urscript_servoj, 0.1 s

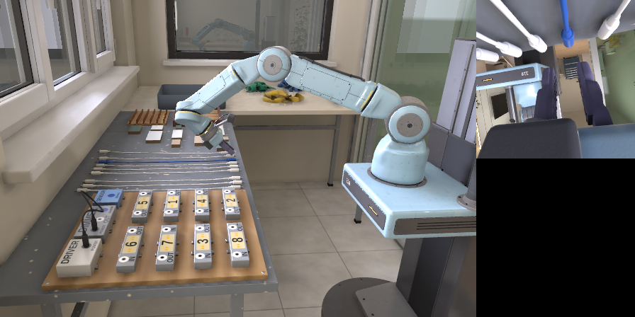R joints 22 66 3 63 -57 118 -54, 539 -233 46, -72 1 -69, 0 -100 0, 22. Torso joints 469. Camera 641 968 500, -10 -92 -37, -99 10 2
servoj([0.3900, 1.1471, 0.0597, 1.1073, -0.9901, 2.0575, -0.9425])
rq_move(179)
set_torso([0.469])

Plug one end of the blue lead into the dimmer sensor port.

servoj([0.3927, 1.1733, 0.0598, 1.0926, -0.9840, 2.0404, -0.9327])
